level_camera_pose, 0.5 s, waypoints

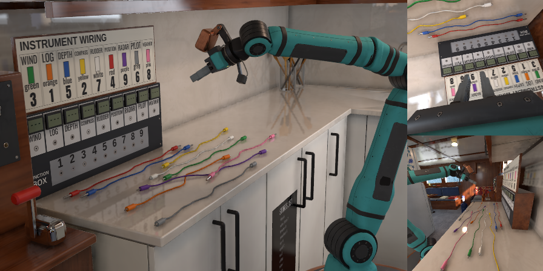R -26 228 1611, -78 53 34, -41 -1 -91, 23. Camera 541, -1 25 97, 100 2 0
R494557653422553534459499409023

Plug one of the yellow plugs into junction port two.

R485582664420558484520500402023
